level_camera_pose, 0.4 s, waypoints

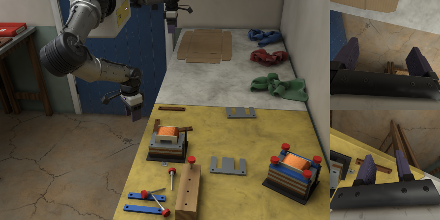R -157 721 1105, 1 100 0, -52 0 85, 40. L 16 614 1815, 0 100 0, -13 0 -99, 94. Base. Camera 793, -2 54 84, 100 4 0
R461680526501600500448500585040 L504654704500600500487500401094 B500500500

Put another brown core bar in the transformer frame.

R476684552503600500493500600040
